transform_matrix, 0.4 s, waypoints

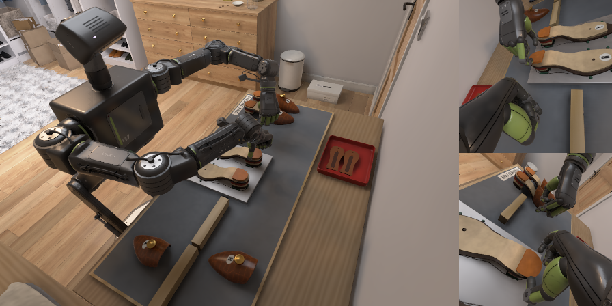R 472 195 87, 0 -1 -100, 1 100 -1, 32, tips 16 15 108, 16 79 109, 7 44 74, -10 40 66, -21 39 59. L 429 358 89, -14 1 -99, -57 82 9, 0, tips 21 -44 81, 17 -48 125, 6 -43 74, -10 -40 67, -22 -39 60. Base. Camera 757 -474 775, -37 62 -69, 88 47 -5
right matrix: -1.000 0.009 -0.004 0.472 0.009 1.000 -0.012 0.195 0.004 -0.012 -1.000 0.087; gripper: 0.032; thumb: 0.016 0.015 0.108; index: 0.016 0.079 0.109; middle: 0.007 0.044 0.074; ring: -0.010 0.040 0.066; little: -0.021 0.039 0.059
left matrix: -0.812 -0.566 -0.139 0.429 -0.573 0.820 0.009 0.358 0.109 0.087 -0.990 0.089; gripper: 0.000; thumb: 0.021 -0.044 0.081; index: 0.017 -0.048 0.125; middle: 0.006 -0.043 0.074; ring: -0.010 -0.040 0.067; little: -0.022 -0.039 0.060
base: 0.000 0.000 0.000

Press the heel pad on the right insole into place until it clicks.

right matrix: -1.000 0.009 -0.002 0.472 0.009 1.000 -0.006 0.196 0.002 -0.006 -1.000 0.084; thumb: 0.016 0.014 0.108; middle: 0.007 0.044 0.073; ring: -0.010 0.040 0.065; little: -0.022 0.039 0.059
left matrix: -0.813 -0.566 -0.138 0.429 -0.572 0.820 0.010 0.357 0.108 0.087 -0.990 0.089; index: 0.017 -0.049 0.125; middle: 0.006 -0.044 0.075; little: -0.022 -0.038 0.060
